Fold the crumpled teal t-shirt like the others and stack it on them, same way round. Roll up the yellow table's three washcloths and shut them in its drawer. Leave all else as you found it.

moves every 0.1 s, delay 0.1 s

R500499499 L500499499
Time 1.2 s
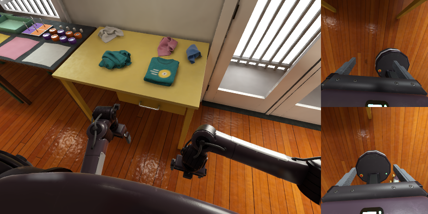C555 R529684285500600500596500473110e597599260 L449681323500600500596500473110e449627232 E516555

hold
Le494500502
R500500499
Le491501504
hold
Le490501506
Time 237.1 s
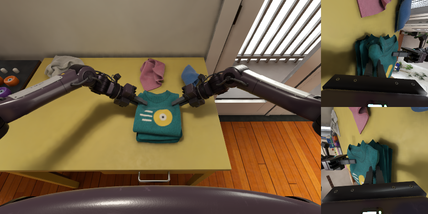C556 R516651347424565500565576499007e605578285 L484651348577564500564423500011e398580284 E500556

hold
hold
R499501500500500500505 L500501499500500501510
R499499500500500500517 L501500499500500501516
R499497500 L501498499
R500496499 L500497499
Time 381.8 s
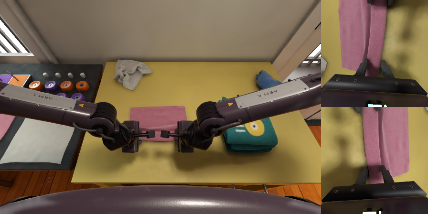C557 R520658312482592536500464593040e596553297 L480658312517592535500536407040e401555293 E500556

R499491498489500499488 L500491498489500500488e503487503
R500495497489500499500 L500494498489499500500e503492504
R500499496489500499476 L500499496489499501476
R500499497489500498500 L501499497490500502500
R500500496489500498473 L500500497490500502478
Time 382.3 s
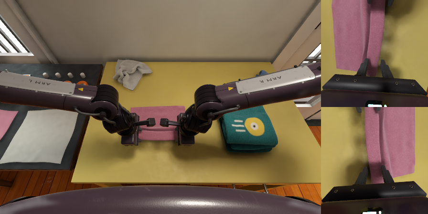C557 R520655311484597518500482598034e595550297 L480655311517597517500517402029e403552293 E500556

R500500496490500499500 L500500496489500501500
R500500496491500499500 L500500496490500501500
R500502498494500499500 L500503498494500501500
R500506500 L500506500
R500507500 L500507500
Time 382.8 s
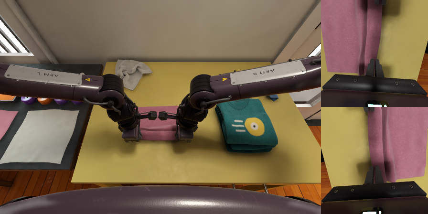C557 R519656310486599500499500600005e592550299 L480656310514599500500500400003e406552296 E500556

R500507500 L500506500
R500504503 L500503502
R500500506 L500501506
R500499507 L501499507
R500499507 L501499507
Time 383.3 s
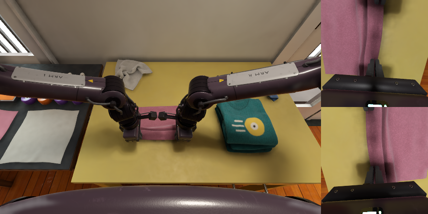C557 R519658312486599500499500600005e591551299 L480659312514599500500500400003e407553296 E500556

R500499507 L500499507
R500498507 L500499507
R500498507 L500498506
R500499506 L500498506
R501499506 L500499507
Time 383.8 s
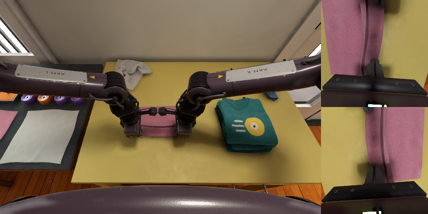C557 R519658316486599500499500600005e591551300 L480658316514599500500500400003e408553297 E500556

R501499506 L500499507
R500499507 L500499507e504496503
R500499506500500500497 L500499506
R500499503
R500500500 L500500500
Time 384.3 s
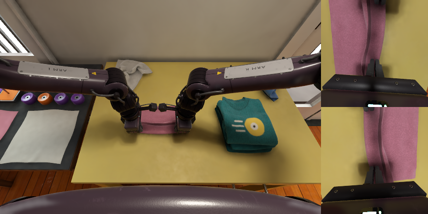C557 R519658320486599500499500600005e590551300 L480658320514599500500500400003e409552297 E500556

R500500499500500500509
hold
hold
hold
hold
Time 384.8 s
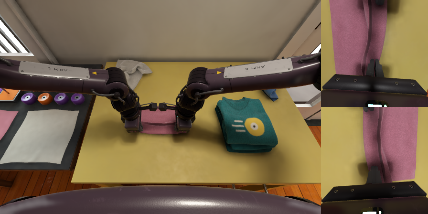C557 R519658320486599500499500600000e590551300 L480658320514599500500500400003e409552297 E500556

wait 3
R500500499 L499500499
R501501498500501500500 L499501499500500501500
R501501494 L499501495
R500500489 L500500490
R500499487 L500499487
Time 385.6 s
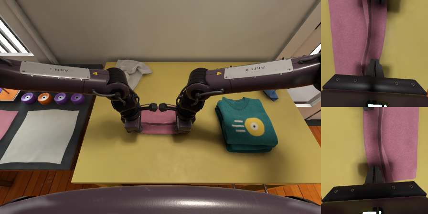C557 R520659318486599500500500600004e590552299 L479659319513599500500500400003e409552297 E500556

R500499487501500501500 L500499486500500499500
R500499487 L500499487
R500500488 L500500488
R500500488 L500500488
R500500488 L500500488
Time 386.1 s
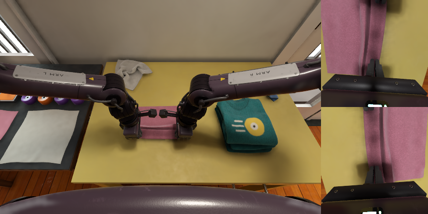C557 R519659313485599501500499600004e592552299 L479659313514599500500500400003e407553296 E500556

R500499488e500499500 L501499487
R500499487e501499501 L500499487
R500500487500500501500e502500499 L500500488500500499500
R500500487 L500500488
R500499488 L500499487
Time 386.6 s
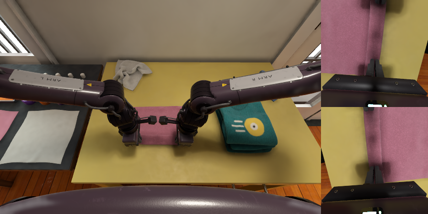C557 R519659306485599501500499600004e594552298 L479659306515599500500500400003e405554295 E500556

R500499489501500500508 L500499488502501500509
R501496492506500501500 L500496492507501499500
R500493496513500501516 L500493496513500499517e495496496
R500491498516500501500 L500491498516500499500
R500491498516500501504 L500491498516500499504
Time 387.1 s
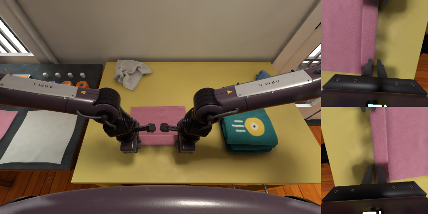C557 R519657302484598513500486599020e596552297 L479657302516598513500514401020e402553293 E500556

R500493499514500501500 L500493499514500499500
R500497499513500501504 L500497499512500499504
R500499499512500501500e498503502 L500499498512500499500
R500499498512499500504 L501499498513500499504
R500499498512499500500 L501499498512501499500e495511495
